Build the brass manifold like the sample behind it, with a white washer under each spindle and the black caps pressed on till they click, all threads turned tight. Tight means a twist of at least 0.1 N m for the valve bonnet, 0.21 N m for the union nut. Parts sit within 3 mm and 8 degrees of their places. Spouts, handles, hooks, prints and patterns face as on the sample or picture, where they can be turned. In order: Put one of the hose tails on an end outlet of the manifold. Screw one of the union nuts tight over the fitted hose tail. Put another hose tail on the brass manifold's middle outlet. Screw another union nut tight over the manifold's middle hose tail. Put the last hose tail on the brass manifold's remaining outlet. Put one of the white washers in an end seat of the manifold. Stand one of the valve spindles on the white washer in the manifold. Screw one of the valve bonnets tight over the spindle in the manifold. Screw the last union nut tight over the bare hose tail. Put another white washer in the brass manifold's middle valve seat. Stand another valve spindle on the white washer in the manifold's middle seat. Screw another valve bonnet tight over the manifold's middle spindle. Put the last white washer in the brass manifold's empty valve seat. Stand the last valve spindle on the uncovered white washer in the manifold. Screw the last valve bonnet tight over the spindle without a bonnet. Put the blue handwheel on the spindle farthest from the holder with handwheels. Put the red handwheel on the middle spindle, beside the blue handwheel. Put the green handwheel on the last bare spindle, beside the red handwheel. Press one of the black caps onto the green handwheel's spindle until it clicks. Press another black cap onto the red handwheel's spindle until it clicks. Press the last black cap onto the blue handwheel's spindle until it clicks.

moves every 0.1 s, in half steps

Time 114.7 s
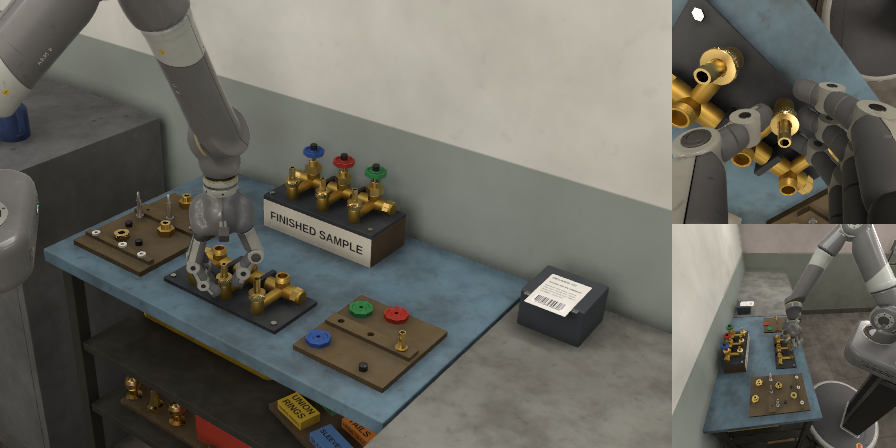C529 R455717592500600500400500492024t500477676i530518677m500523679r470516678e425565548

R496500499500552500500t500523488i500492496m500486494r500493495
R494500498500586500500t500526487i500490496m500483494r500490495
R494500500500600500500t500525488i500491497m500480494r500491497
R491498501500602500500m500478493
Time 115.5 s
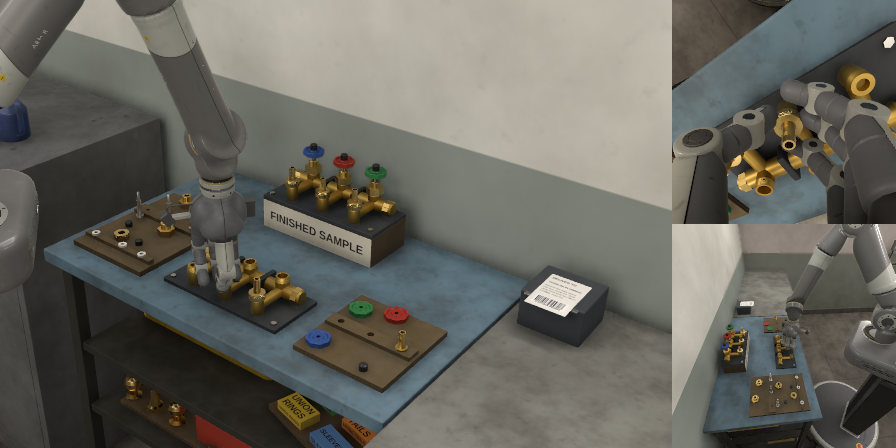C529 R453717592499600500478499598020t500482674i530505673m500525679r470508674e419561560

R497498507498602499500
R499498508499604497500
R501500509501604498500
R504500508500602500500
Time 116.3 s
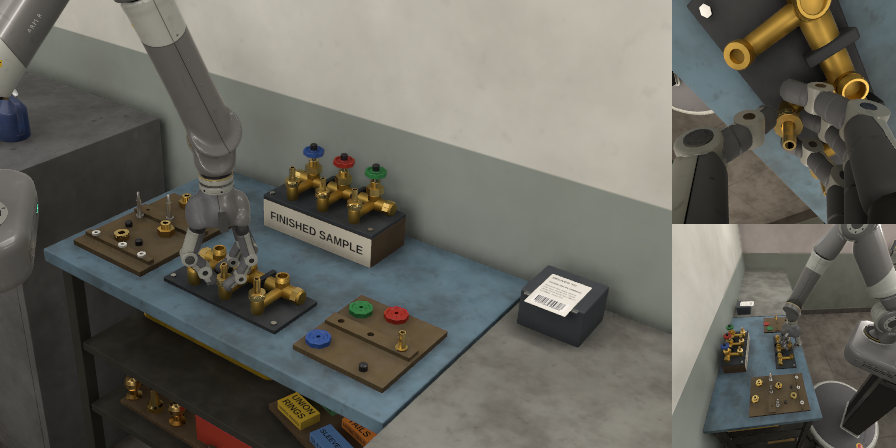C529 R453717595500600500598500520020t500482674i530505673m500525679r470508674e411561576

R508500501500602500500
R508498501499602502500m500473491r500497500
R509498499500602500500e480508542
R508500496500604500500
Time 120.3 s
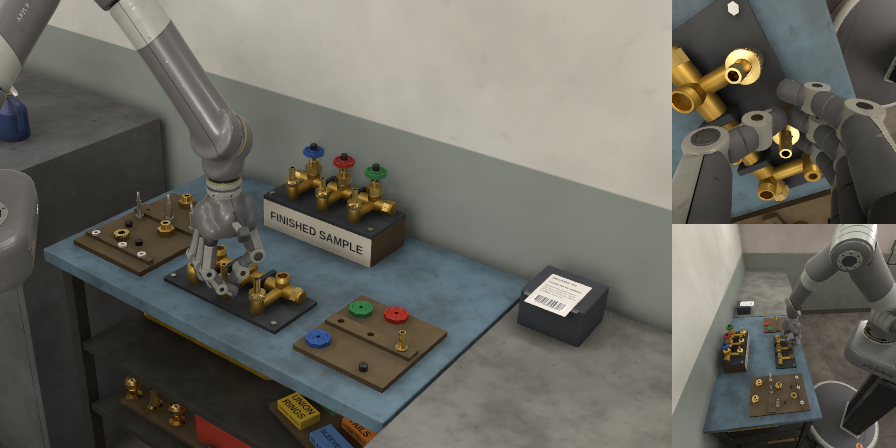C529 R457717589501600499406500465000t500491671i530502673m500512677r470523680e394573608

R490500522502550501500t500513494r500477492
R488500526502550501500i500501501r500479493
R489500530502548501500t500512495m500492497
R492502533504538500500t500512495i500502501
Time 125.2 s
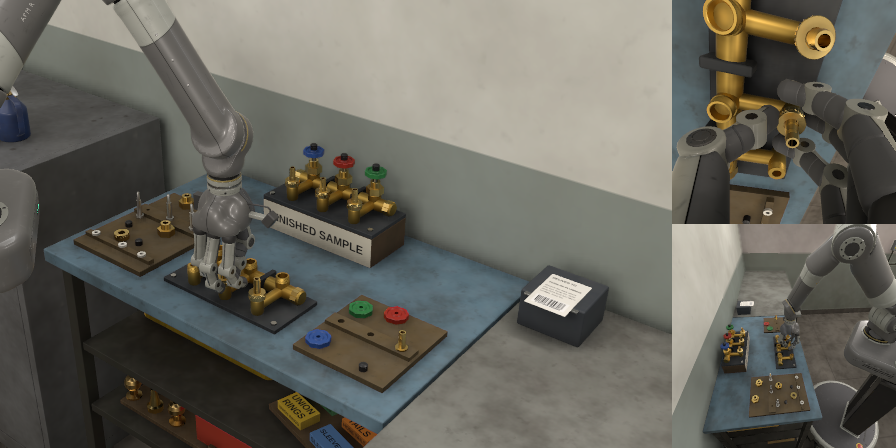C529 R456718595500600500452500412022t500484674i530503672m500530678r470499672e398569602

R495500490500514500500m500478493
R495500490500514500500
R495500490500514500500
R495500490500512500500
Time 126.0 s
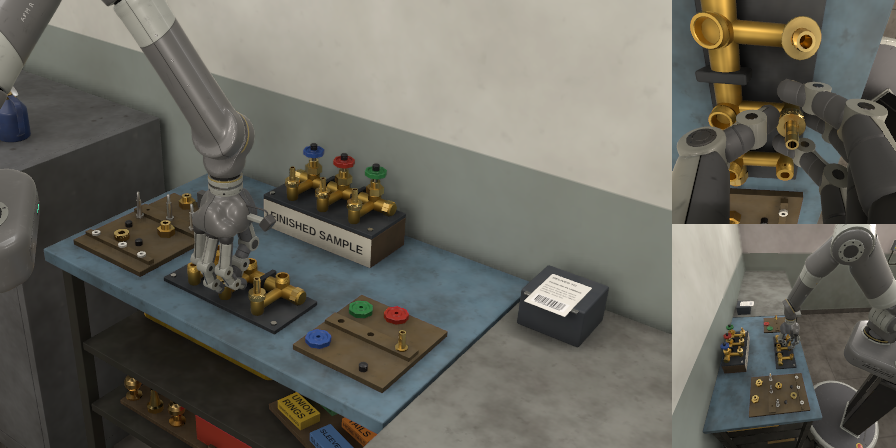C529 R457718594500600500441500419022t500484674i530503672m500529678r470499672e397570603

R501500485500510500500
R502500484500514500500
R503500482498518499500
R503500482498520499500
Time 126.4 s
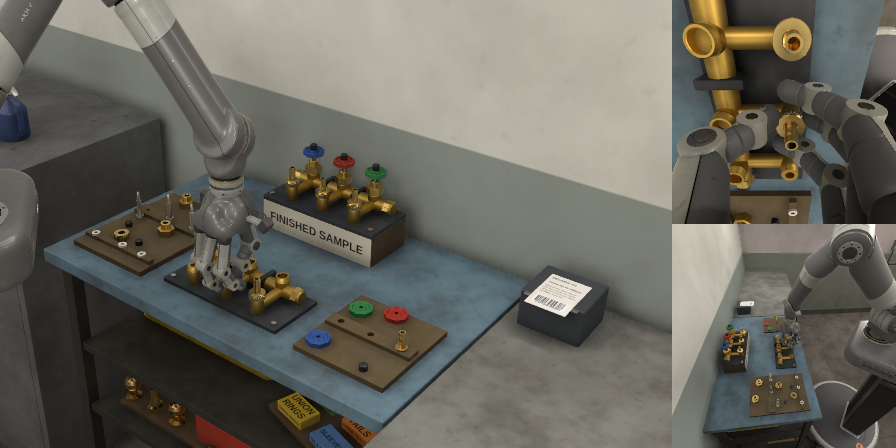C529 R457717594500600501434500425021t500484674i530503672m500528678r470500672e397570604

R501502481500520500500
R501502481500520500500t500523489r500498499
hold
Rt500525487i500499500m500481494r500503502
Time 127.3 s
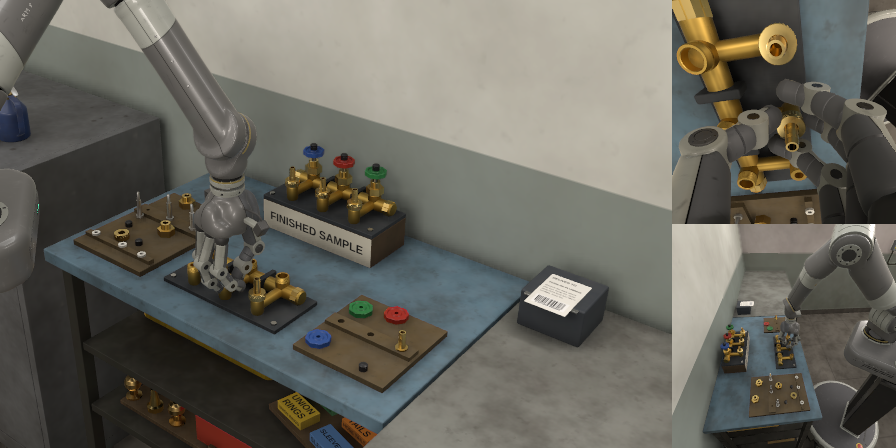C529 R457717593500600501425501434020t500486674i530502672m500529679r470495670e396571605

R484504503t500498500i500503501m500502500r500502500
R484502503t500498499i500504500m500503499r500504500
R487502501t500498499i500505500m500504499r500505500
Rt500489499i500520503m500511499r500525505
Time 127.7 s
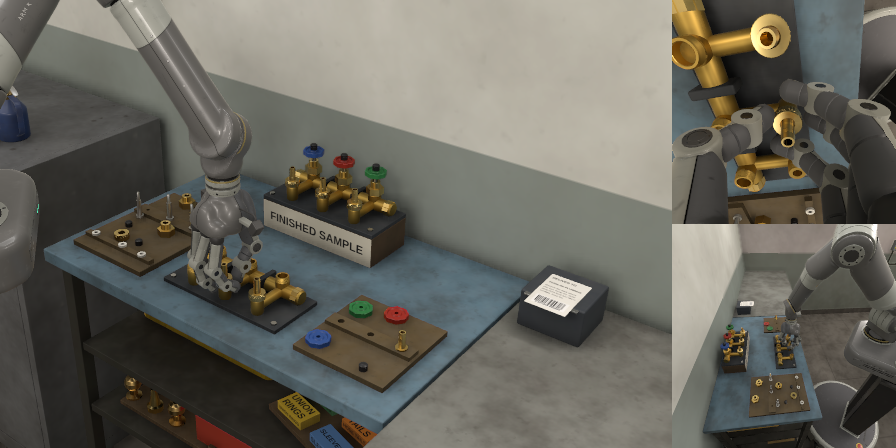C529 R456717594500600500424501435028t500479676i530505673m500531678r470497669e395571606

R494500500499500502500t500487499i500522504m500508500r500528507
Rt500486500i500519504m500504500r500525507
Rt500493500i500511502m500497500r500514504
Rt500499501i500506502m500495500r500507502
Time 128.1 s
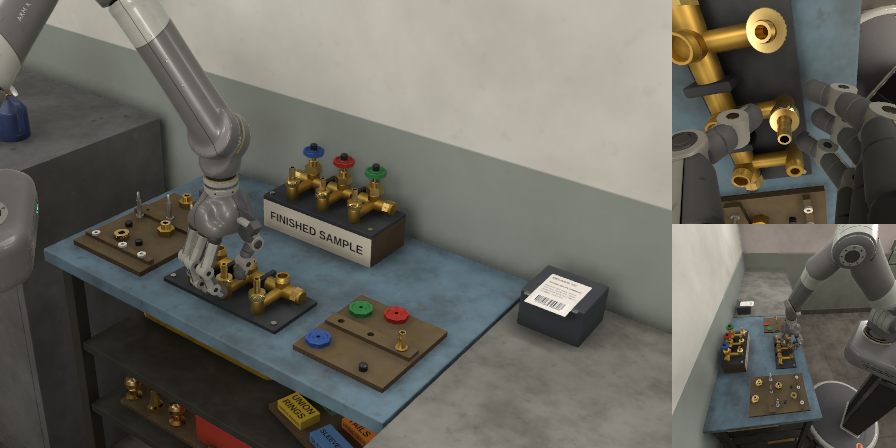C529 R454718594500600500424500435049t500465675i530528677m500538678r470526677e395571606

R500496500m500493500r500504501
R500474500
R506450496500498500500
R530440483497492501500
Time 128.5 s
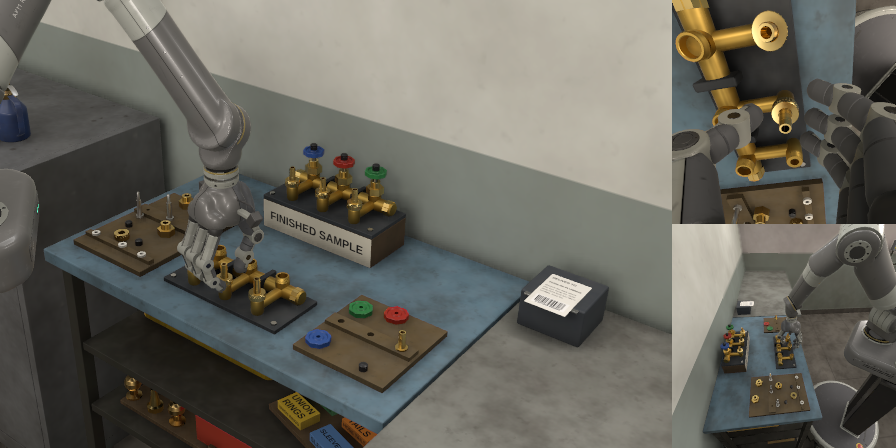C529 R455712593500600500424500435042t500466676i530531678m500531678r470530678e391568604

R560444471497488503500
R582458462496488505500
R591474455496488505500
R594486454497486503500
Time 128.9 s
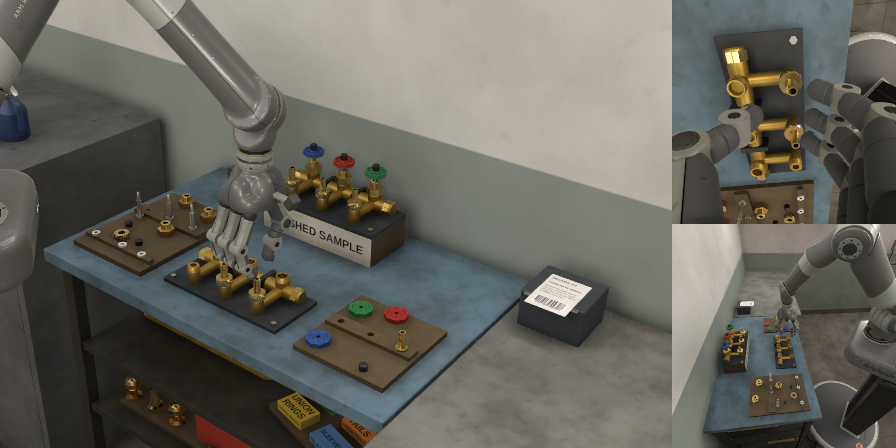C529 R471702585497600497431496428041t500467676i530531678m500531678r470530678e399569601

R594494454497486503500
R594498454497488503500
R594502454497488501500
R594504454497488501500
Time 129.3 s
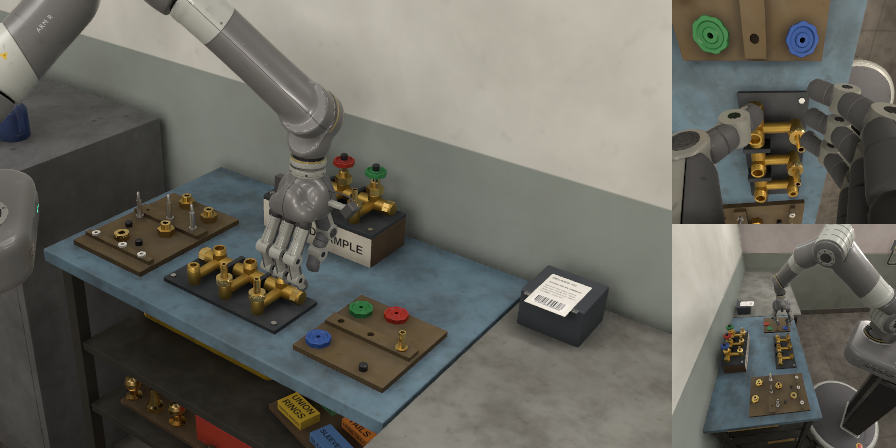C529 R492701575494600494439492421041t500467676i530531678m500531678r470530678e416578597

R594508454497488501500
R594510454496488500500
R594514454496488500500
R591516457497488501500
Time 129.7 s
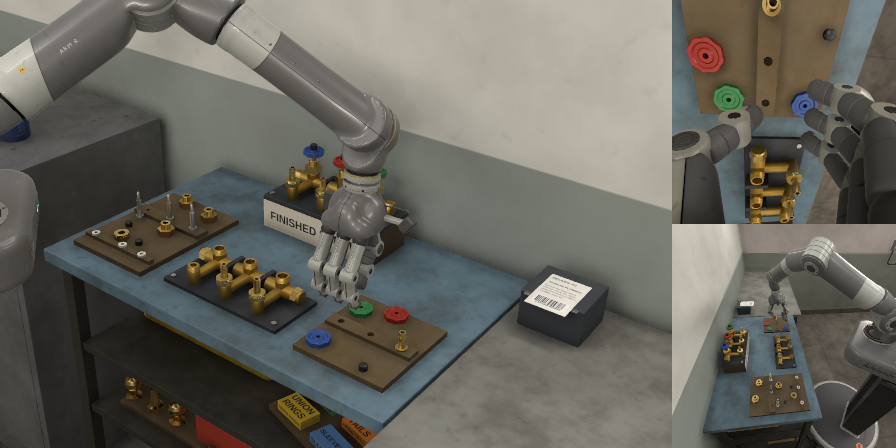C529 R514704564493599490447488416041t500467676i530531678m500531678r470530678e432591590

R586520459497488501500
R573522463496490499500
R560522471496490499500
R541522481498492499500
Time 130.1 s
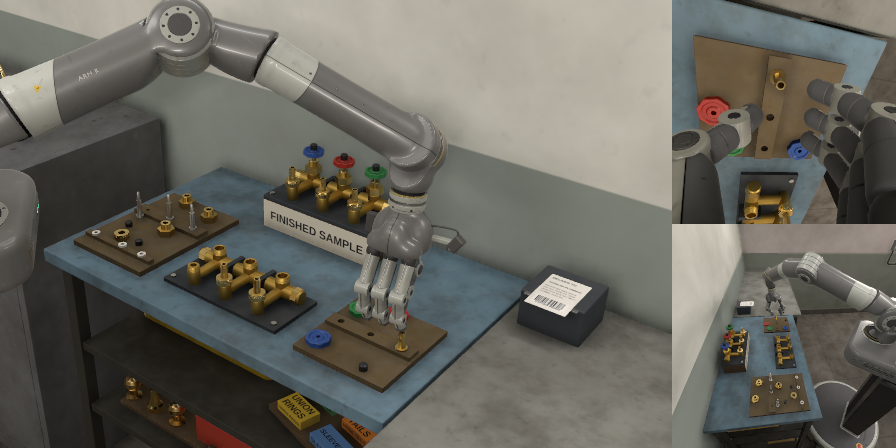C529 R529708557492599487453485413041t500467676i530531678m500531678r470530678e445605581

R526522488498492499500
R510512495
R502502501
hold
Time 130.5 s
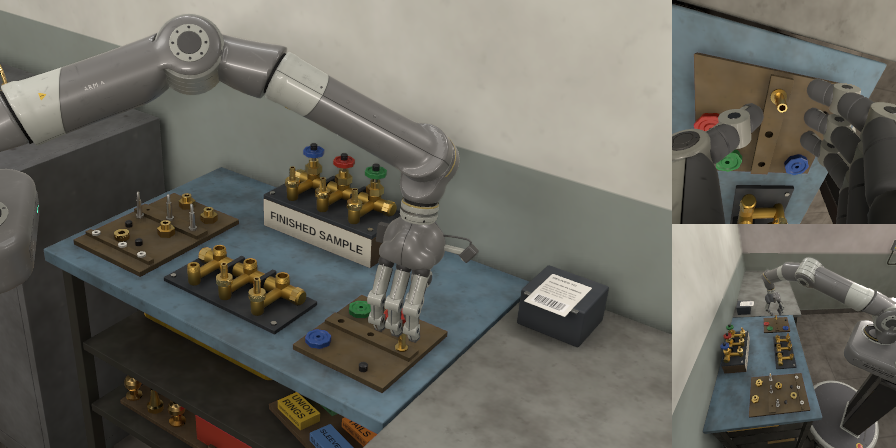C529 R534711555492599486457484411041t500467676i530531678m500531678r470530678e447609579

R500500500
R500502500t500504500i500496500m500497500r500496500
R500514500t500512500i500488500m500489500r500488500
R499526502501500498500t500512500i500488500m500489500
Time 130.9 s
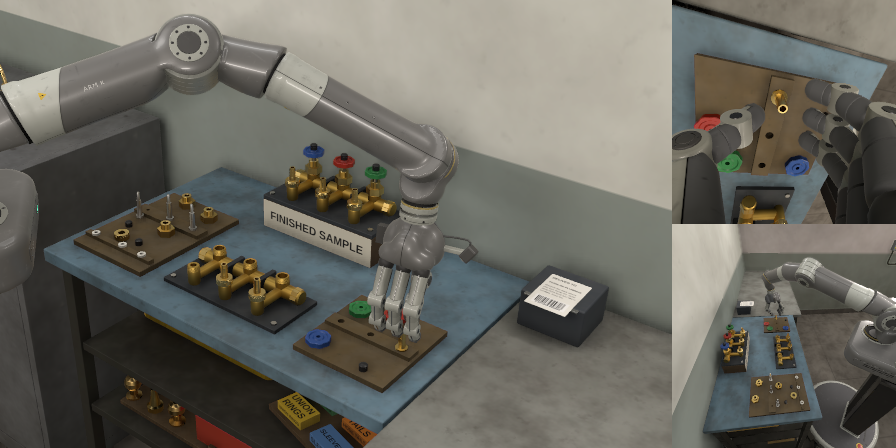C529 R534712555493599486457484411034t500470676i530526678m500528678r470526678e447610579

R500528500t500512500i500487500m500489500r500488500
R500524500t500510500i500494500m500490500r500495500
R500520500t500505500i500494500m500496500r500495500
R500514500t500504500m500495500r500496500
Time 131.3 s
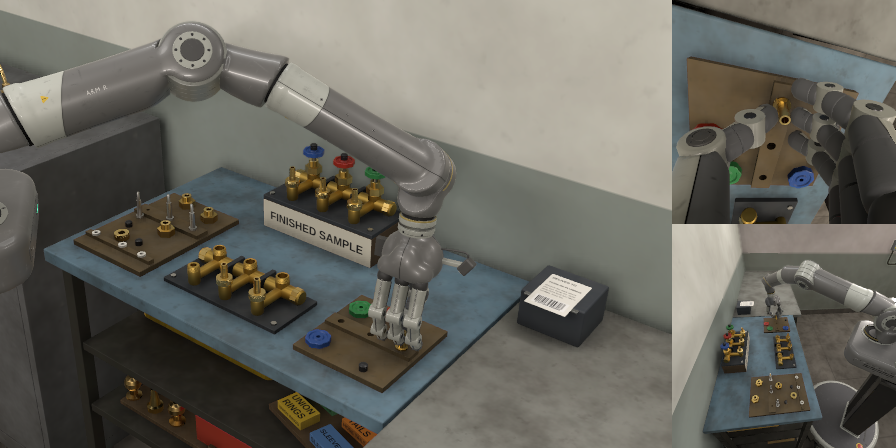C529 R534718555493599486457484411011t500482676i530515678m500516678r470516678e448612579

R500506500t500502499i500498499m500499499r500499499
Rt500504498i500498499m500497499r500499499
Rt500507497i500497498m500496498r500498499
Rm500495498
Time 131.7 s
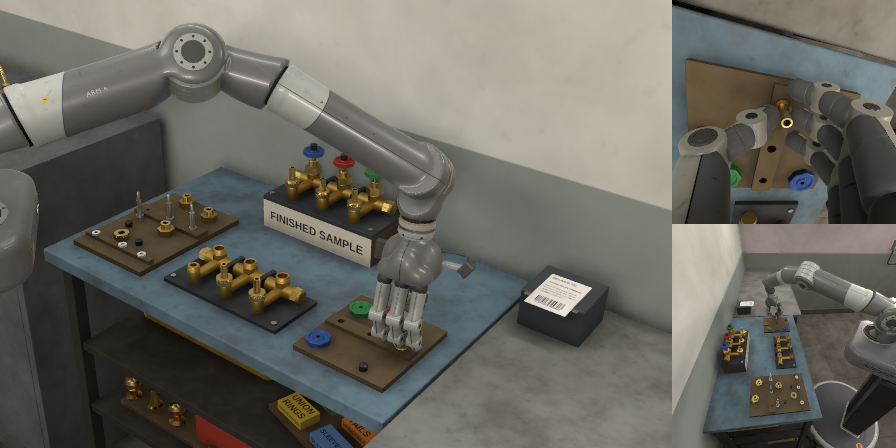C529 R534719555494599486457485411009t500484675i530512677m500517678r470513677e448613579

Ri500497499m500494498r500497499
Rm500493498
hold
hold
R498480499500498500500
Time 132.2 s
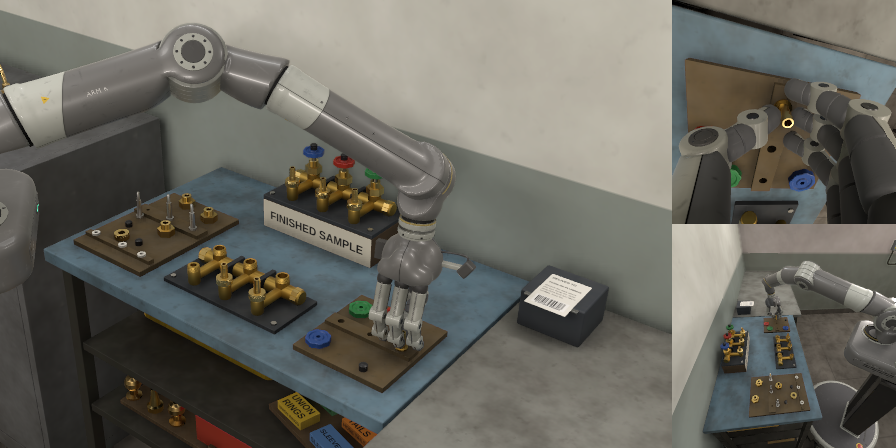C529 R534719555494599486457485411009t500485675i530509676m500517678r470511676e448613579

R492458504500490500500
R470444517500472500500r500499500
R441444531497456501500
R423452542497450501500m500492497
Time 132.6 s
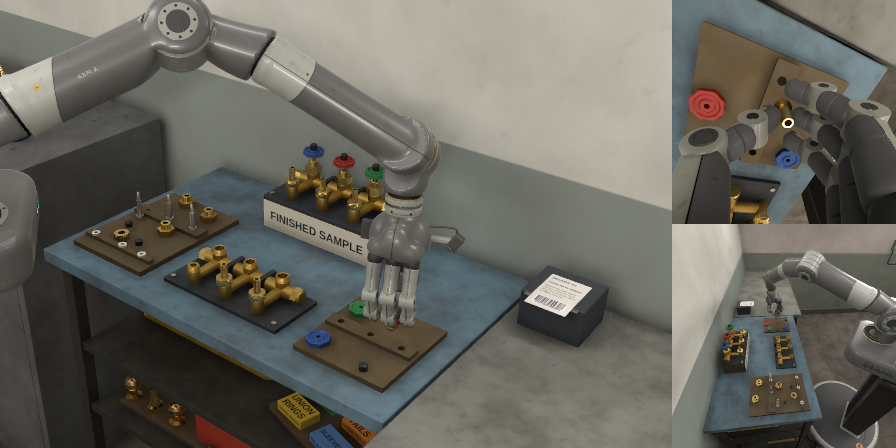C529 R527708558497599485476484404009t500485675i530509676m500517678r470510676e441599584

R414462547497450501500
R410472547497452501500
R407478549497454501500
R407480549497456501500
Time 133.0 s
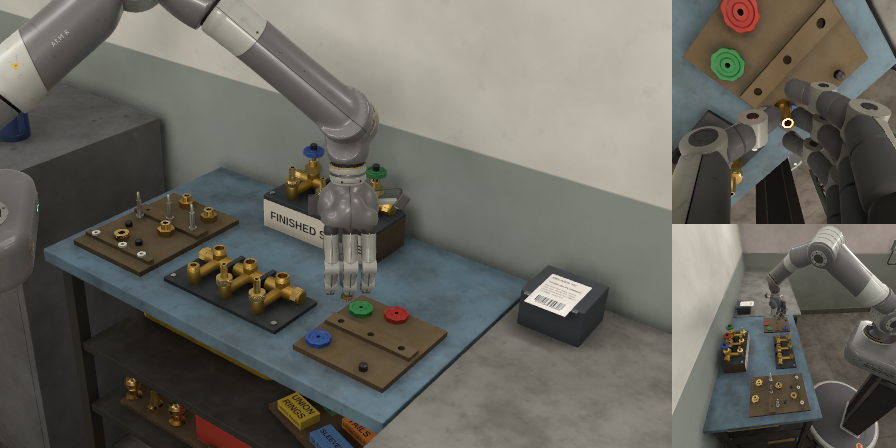C529 R507702569503599483513483402009t500485675i530509676m500517678r470510676e423579590

R407484549499456502500
R407488549499456502500
R408490547497458501500
R407492549497458501500
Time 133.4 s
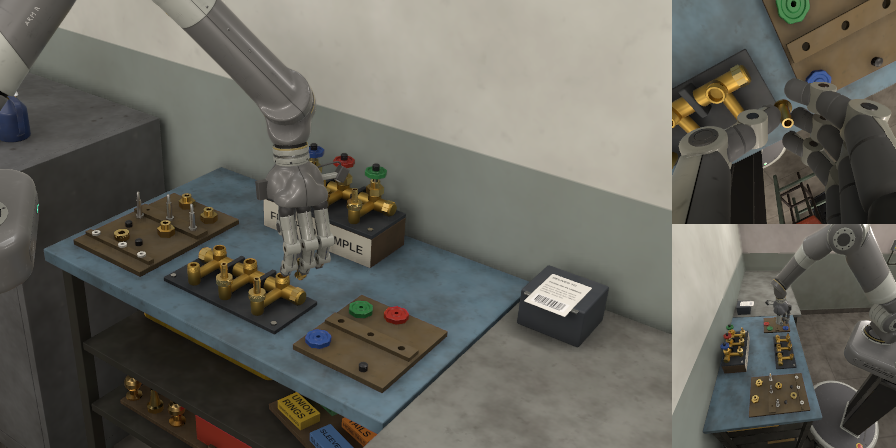C529 R487699580509598484545482412009t500485675i530509676m500517678r470510676e406565590

R406494551497456501500
R407498549497456501500
R407502549499456502500
R407504549499456502500
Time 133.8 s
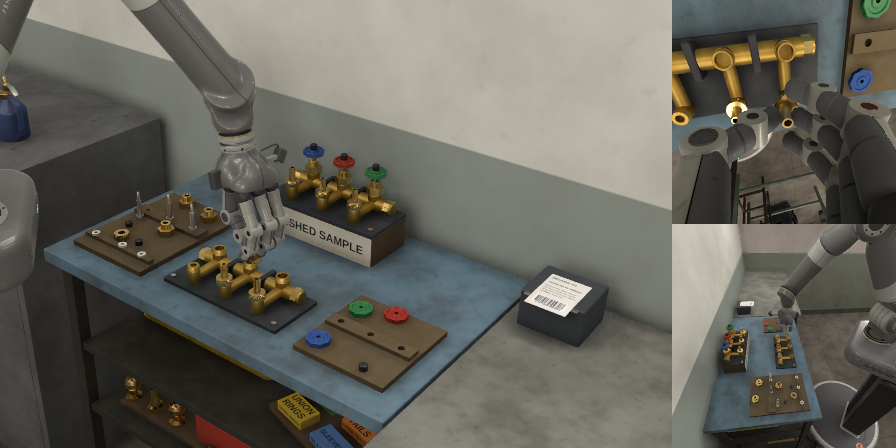C529 R466698591514598487572481433008t500485675i530509676m500517678r470510676e391556587

R408508547500456500500
R410514546500454500500
R416520543500454500500
R431526536500458500500
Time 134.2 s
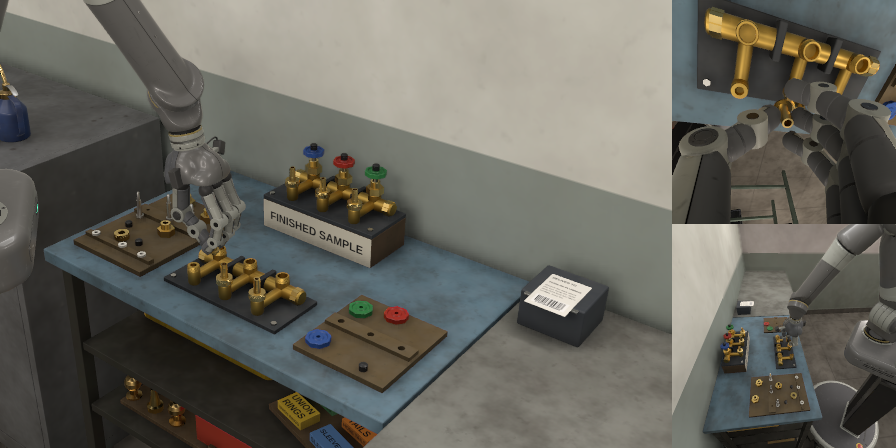C529 R448701600518598492589480459008t500485675i530509676m500517678r470510676e381552585

R447530527500462500500
R467532515500470500500
R482530508500480500500
R492516504499490502500
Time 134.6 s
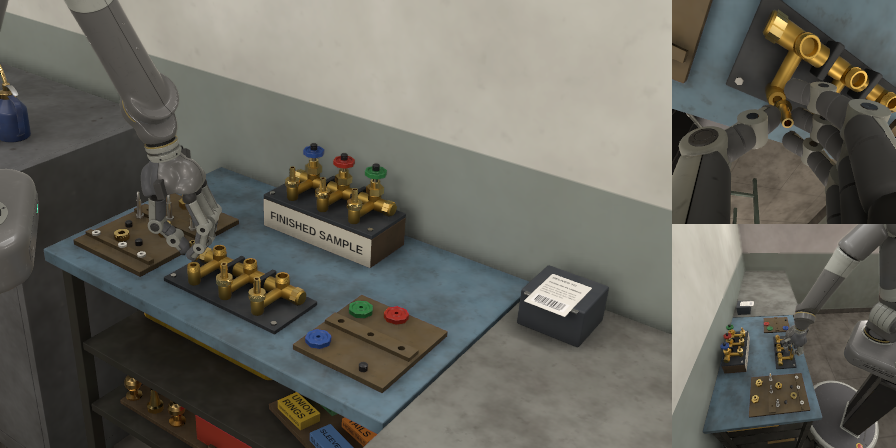C529 R437708606521598497597479485008t500485675i530509676m500517678r470510676e381553587

R498504499
R501500498502500501500
hold
hold
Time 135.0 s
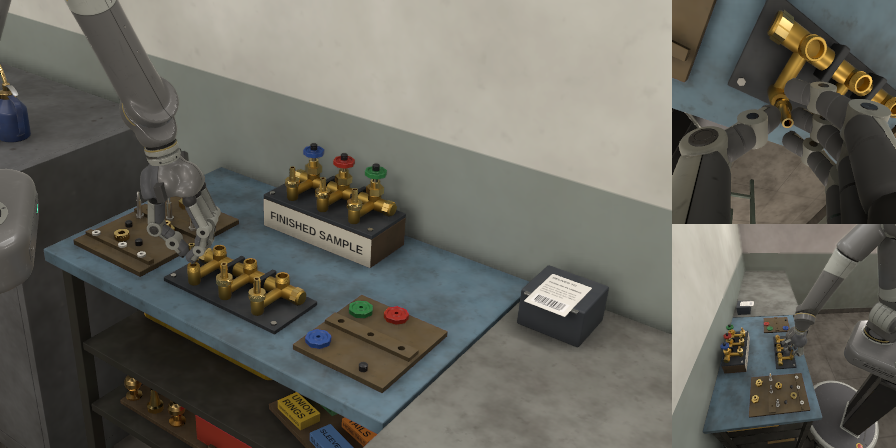C529 R437709606520598497597480487008t500485675i530509676m500517678r470510676e382553587

R500506500501500503500
R502514501502500507500
R502514501
R500510500
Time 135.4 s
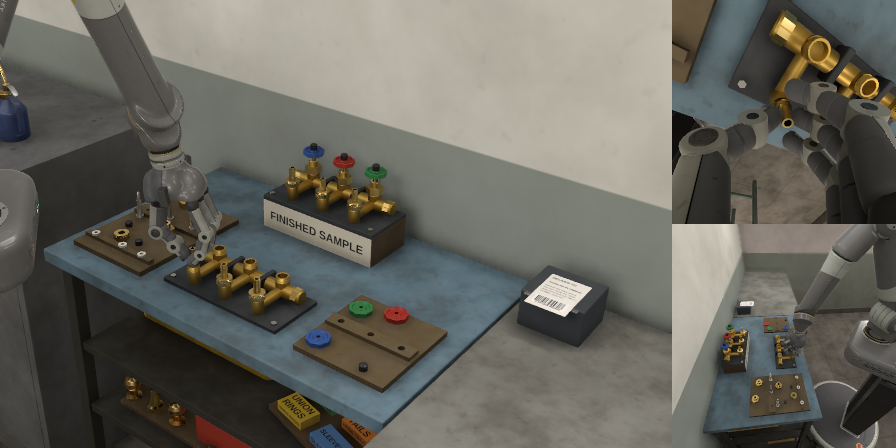C529 R437711606517598498598483486008t500485675i530509676m500517678r470510676e386554587

hold
hold
R503500499
hold
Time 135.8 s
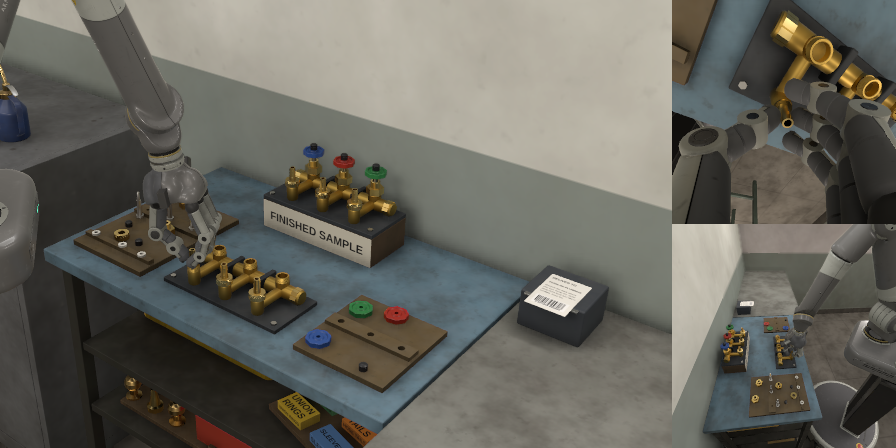C529 R437712606517598498598483486008t500485675i530509676m500517678r470510676e387555588

R500500500t500504499m500493498
R500500500500502500500t500501500m500498499
R500500500500504500500t500499500i500501500m500501500r500501500
Rt500498500i500503500m500502500r500503500
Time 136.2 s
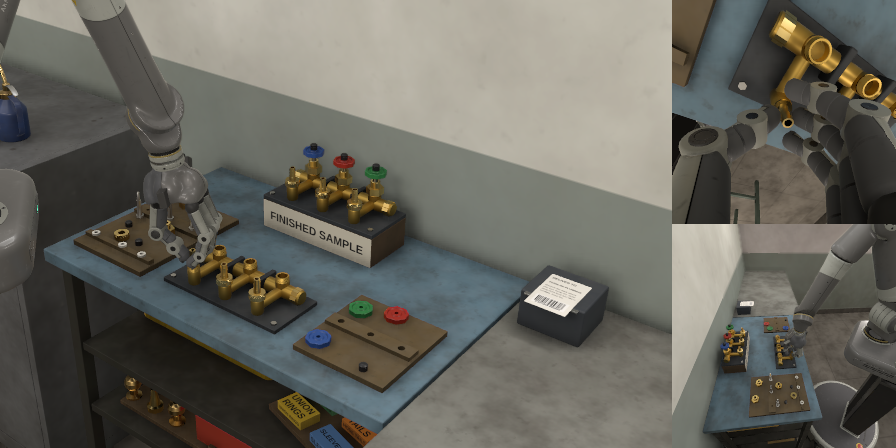C529 R437712606517599498597483485010t500484675i530509676m500518678r470510676e387555588

Rt500496500i500504500m500503500r500504500
Rt500495500i500505500m500504500r500505500
R500498500t500494500i500509501m500505500r500508501
R500486500500496500500t500495500i500508501m500502499r500507501
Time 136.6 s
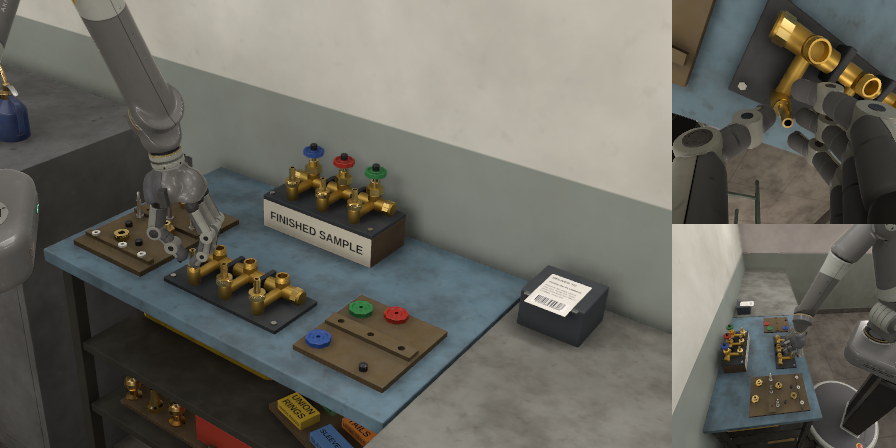C529 R437711606517599498597483485021t500479675i530517677m500523678r470517677e386555588

R497472501501492503500i500507501r500506501
R488460510501476509500m500499500
R480458518500460513500i500502501r500502501
R476466525499454515500
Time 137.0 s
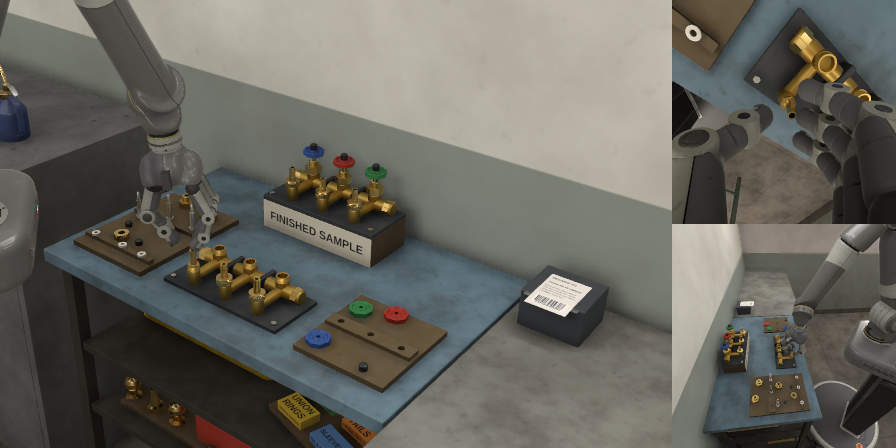C529 R434703609511599501599489507022t500477675i530522678m500522678r470522678e385550579

R475478527498452516500
R479490522496456516500t500499500
R485498518495464513500
R490502509497480507500
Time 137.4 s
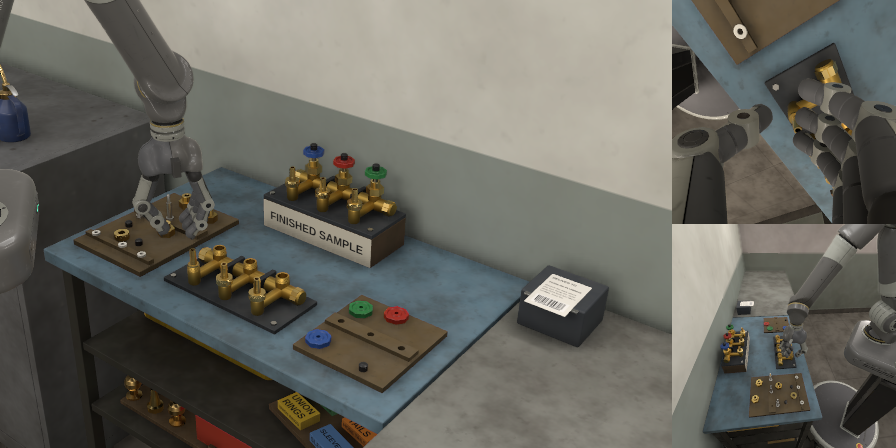C529 R430701614500600500593500537023t500476675i530522678m500522678r470522678e388550576

hold
hold
hold
Ri500501500m500501500r500501500
Rt500490504i500514504m500510503r500515504
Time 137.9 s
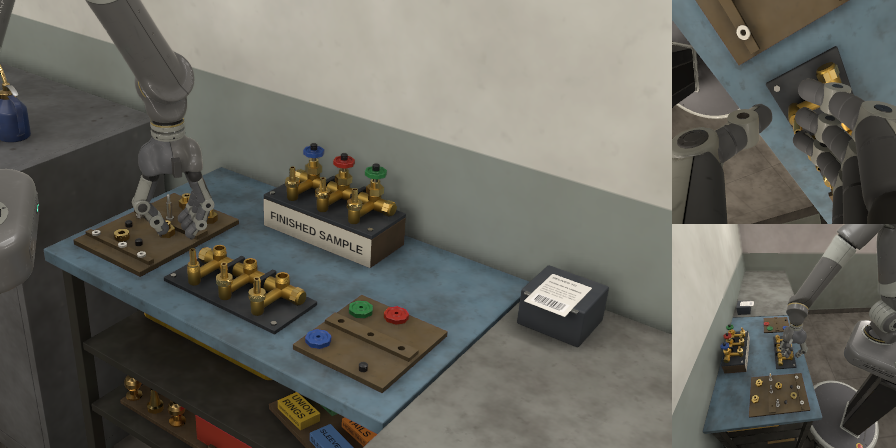C529 R429701614500600500593500537023t500476675i530522678m500522678r470522678e389550576

Rt500468508i500547505m500532506r500547505
Rt500445504i500577493m500551503r500577493
Rt500446498i500582477m500551498r500581477
Rt500458493i500556475m500539494r500556475
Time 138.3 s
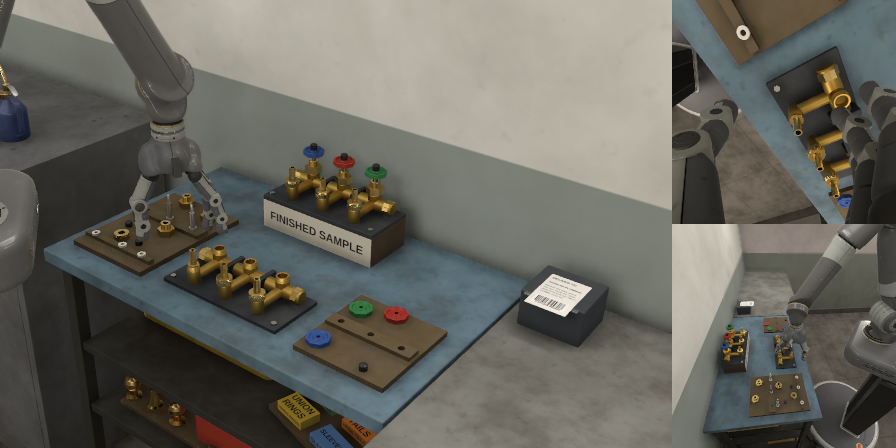C529 R429701613500600500593500537099t500439683i530582681m500561684r470582681e389550576

Rt500478494
Rt500489496i500511491r500511491
Rr500505496
R497498503500494500500t500502499m500497500
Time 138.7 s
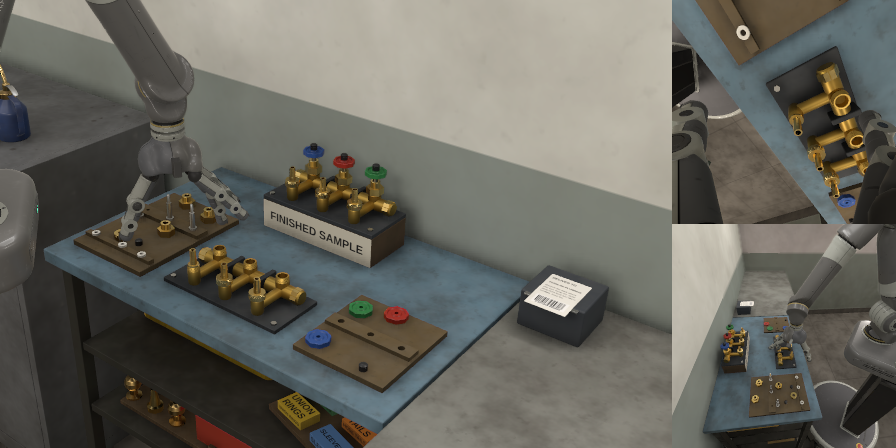C529 R429701613500600500593500537152t500409677i530624658m500590678r470624658e389550576

R486490514500468500500t500510499m500489500
R470482529500438500500t500510499m500489499
R452484544500422500500t500510499m500490499
R439494556500416500500t500508499m500490499
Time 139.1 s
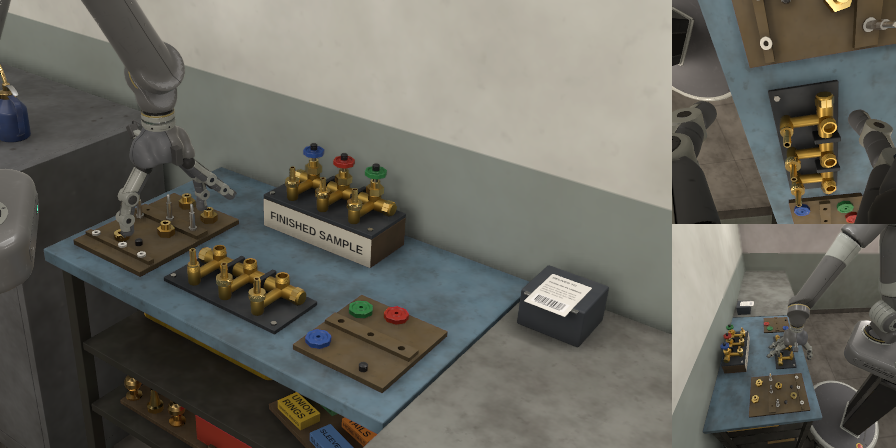C529 R423698620500600500570500572134t500420676i530624657m500577678r470625657e386549574

R433504565500412500500t500507500m500488500
R431510566499414502500t500506500m500488500
R431516564499416502500t500507500m500488500
R434524563502416501500t500507500m500488500
